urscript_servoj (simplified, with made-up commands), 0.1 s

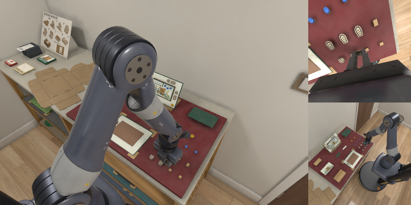R joints 17 41 111 0 27 -8, 392 -102 58, 0 0 -100, -14 -99 0, 17. Torso joints 545. Base. Camera 61 -285 764, 58 43 -69, 59 -81 -1
servoj([0.2975, 0.7234, 1.9402, -0.0053, 0.4742, -0.1483])
rq_move(215)
set_torso([0.545])
set_base([0.000, 0.000, 0.0000])

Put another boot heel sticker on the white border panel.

servoj([0.1451, 0.7183, 1.9184, 0.0036, 0.4962, 0.3017])
rq_move(224)
set_base([0.000, 0.000, -0.0002])
